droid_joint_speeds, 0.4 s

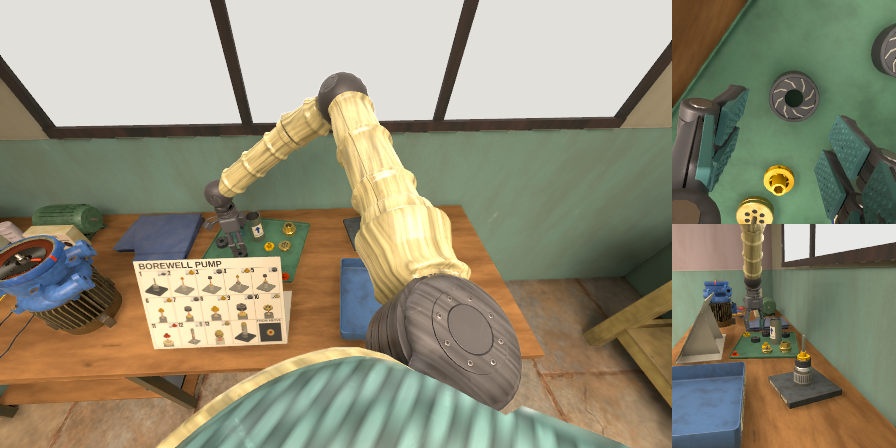R joints 106 47 40 92 103 53 -15, 766 -389 95, -2 0 -100, 77 -64 -1, 64. Torso joints 726. Base. Head -55 45. Camera 98 -67 846, 40 -58 -71, -82 -57 0

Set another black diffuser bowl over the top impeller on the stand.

[-0.15, -0.07, 0.05, -0.14, 0.00, -0.05, -0.03, 0.43, 0.003, 0.000, 0.000, 0.000, 0.00, 0.00]
